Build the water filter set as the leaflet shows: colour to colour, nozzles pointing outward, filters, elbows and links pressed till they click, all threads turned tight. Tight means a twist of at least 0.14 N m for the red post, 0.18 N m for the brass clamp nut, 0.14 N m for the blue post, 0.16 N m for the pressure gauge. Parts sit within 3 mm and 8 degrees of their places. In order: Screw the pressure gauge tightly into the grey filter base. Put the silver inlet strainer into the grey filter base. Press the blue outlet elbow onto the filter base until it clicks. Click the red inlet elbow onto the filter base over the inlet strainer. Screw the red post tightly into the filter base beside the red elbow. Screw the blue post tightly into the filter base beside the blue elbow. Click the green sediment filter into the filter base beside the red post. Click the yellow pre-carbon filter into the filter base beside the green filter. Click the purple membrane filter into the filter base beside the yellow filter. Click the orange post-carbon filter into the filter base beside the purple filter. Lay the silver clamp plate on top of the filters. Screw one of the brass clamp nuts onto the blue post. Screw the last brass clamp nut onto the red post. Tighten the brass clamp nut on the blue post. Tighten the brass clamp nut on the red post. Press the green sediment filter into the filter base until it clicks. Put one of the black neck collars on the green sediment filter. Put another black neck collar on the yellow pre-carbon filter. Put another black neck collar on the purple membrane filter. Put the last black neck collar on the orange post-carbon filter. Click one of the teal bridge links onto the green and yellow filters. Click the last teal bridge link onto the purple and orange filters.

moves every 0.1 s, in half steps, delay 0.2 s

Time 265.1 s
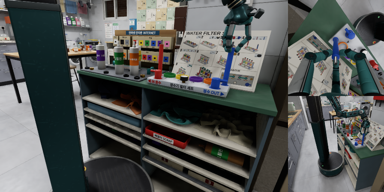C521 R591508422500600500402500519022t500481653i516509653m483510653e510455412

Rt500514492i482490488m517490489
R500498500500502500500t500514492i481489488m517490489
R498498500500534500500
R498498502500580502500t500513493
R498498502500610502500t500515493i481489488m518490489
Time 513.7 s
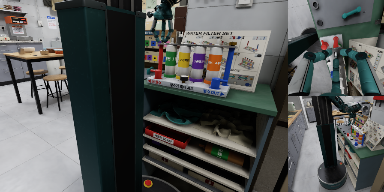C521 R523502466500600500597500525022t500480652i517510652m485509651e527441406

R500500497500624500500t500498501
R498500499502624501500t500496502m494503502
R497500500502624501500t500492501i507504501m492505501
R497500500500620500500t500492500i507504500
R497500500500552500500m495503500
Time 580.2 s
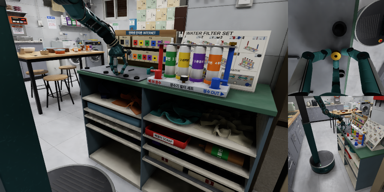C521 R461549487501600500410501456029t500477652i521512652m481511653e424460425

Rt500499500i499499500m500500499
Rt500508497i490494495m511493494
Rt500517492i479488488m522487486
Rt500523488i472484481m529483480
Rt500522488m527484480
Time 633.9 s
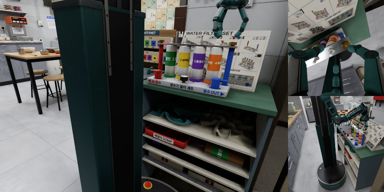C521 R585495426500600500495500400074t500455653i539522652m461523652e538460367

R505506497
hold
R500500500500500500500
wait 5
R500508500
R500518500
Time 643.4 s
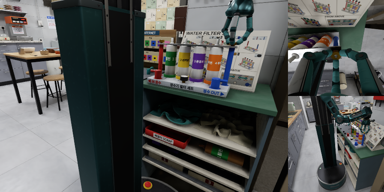C521 R591501422500600500548499412022t500481651i517510651m484509650e546457367

Rt500520489
hold
R501498502500506500500t500522487i470483479m527485480
R501498502500524500500t500524486i468482477m529483478
R503498501500544500500t500522487i470483479m527485480
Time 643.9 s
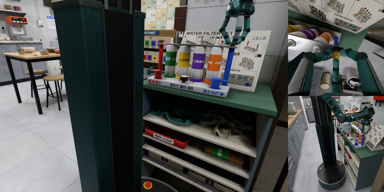C521 R591501422500600500566500425020t500482651i517510651m485509650e550454370

R503498501500556500500t500525485i468482476m530483477
R500498500500558500500i468482476
R500498500500558500500m530483477
R502498499500554500500
R502498499502534499500
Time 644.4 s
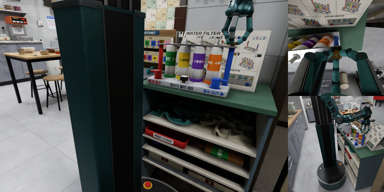C521 R591501422500600500530500405020t500482651i517510651m485508650e545457367

hold
hold
Rt500519489i474485483m524487484
Rt500507497i490495496m509495496
Rt500499500i500500501m499500500
Rt500499500i501501500
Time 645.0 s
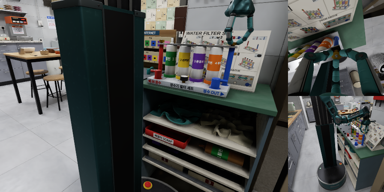C521 R591501422500600501511501401020t500482651i517510651m485509650e542459365

R502500499498502501500t500499499i501501499m499501499
Rt500499499i502501499m499500499
Rt500499499
Rt500499500
hold
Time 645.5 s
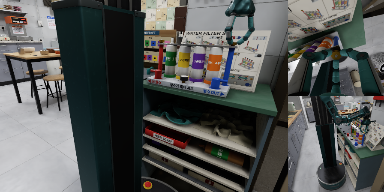C521 R591501422500600500510500401026t500478651i519511651m482510650e542459365

hold
R498502501
R498504501
hold
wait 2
Rt500502501i499499501m500500502
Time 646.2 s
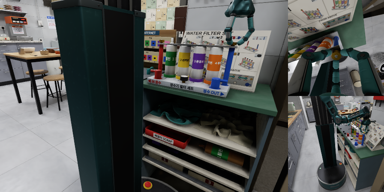C521 R591502422500600500510500401027t500478652i520511651m482511651e542459365

hold
Rt500502501i498499501m501500502
R499500498500502500500t500504501i497498501m503498501
R499500498500514500500t500499500m504498500
R500500500500526500500i501500500m505497500
R500500500500532500500t500507497i493496496m507496496
R500500500502532499500t500519492i478488487m520488487
R500498500502522499500t500523489i473484483m525485482
R500498500
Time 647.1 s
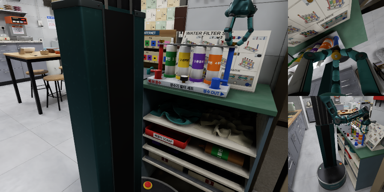C521 R591502422499600500495500400024t500479652i519511653m484509653e540460364

Rt500524487i472484481m528484480
Rt500526485i469482478m531482476
Rt500529483i467481475m533481473
hold
hold
R498496501
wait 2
Rt500515493i481490490m519489489
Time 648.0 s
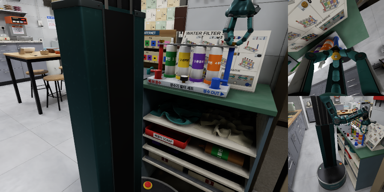C521 R591502422500600501486501401020t500482652i517510652m485509652e539460363

Rt500499500i499500500m501500500
Ri501500500m499500500
Rt500499500i501500500m499501500
R500498500t500499499i501500499m499501499
Rt500498499i501501499m498501499
Rt500495500i504502499m494503499
Rm495503500
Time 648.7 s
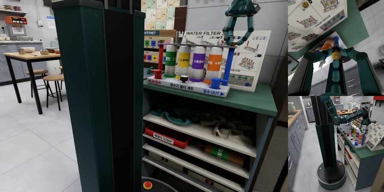C521 R591501422500600501485501401026t500479652i520511653m483510653e539460364

Ri502501501
hold
R500502500
R499504498
hold
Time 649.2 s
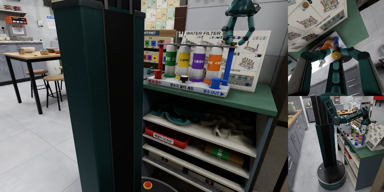C521 R591501422500600501485501401036t500474652i523513653m477513652e539460364

hold
hold
R500500500498526501500t500504501i495497500m503498501
R500500500498552501500
R500500500500564500500t500505500i495497500m504498500
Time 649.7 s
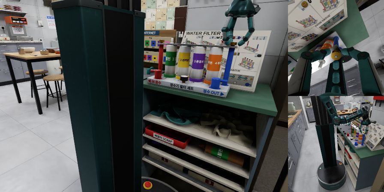C521 R591502422500600501484501401035t500474652i523513653m477513652e539460363

R500498500501560497500t500497500i503502500m498501500
R500498500499538498500
R500500500500514500500t500495500
Rt500498500
R500500500500500500500
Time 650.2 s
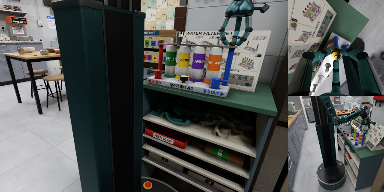C521 R591502422500600500443500418034t500475653i521512653m478513653e535461363

hold
R500498500500492500500
R500500500500450500500
R500502500500406500500
R502500499500382500500
